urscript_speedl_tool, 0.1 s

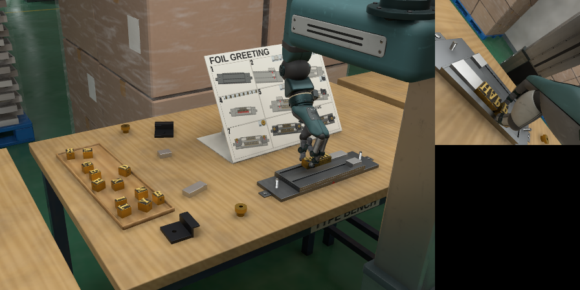R 242 556 1088, -17 98 -10, 51 0 -86, 11, tips 15 28 124, 15 65 126, 7 44 66. Base. Camera 1450, 1 43 90, 100 -1 0

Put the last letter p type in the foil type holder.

speedl(in_tool([0.018, -0.005, -0.002, 0.00, 0.00, 0.00]), a=5)
rq_move(255)
set_thumb([0.000, 0.000, 0.000])
set_index([0.000, 0.000, 0.000])
set_middle([0.000, 0.000, 0.000])
set_base([0.000, 0.000, 0.00])
